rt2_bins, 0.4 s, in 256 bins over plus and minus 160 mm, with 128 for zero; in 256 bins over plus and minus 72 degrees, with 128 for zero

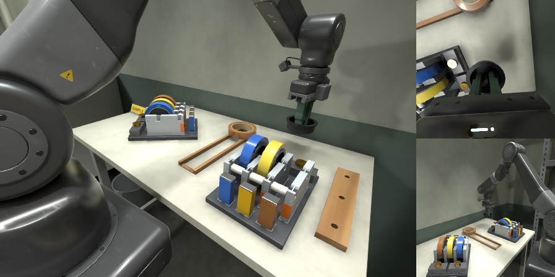R 588 -240 117, 0 0 -100, 94 -34 0, 16. Base. Camera 21 -290 331, 75 47 -46, 54 -84 1

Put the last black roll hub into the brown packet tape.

0 145 197 130 128 128 131 255 128 128 128
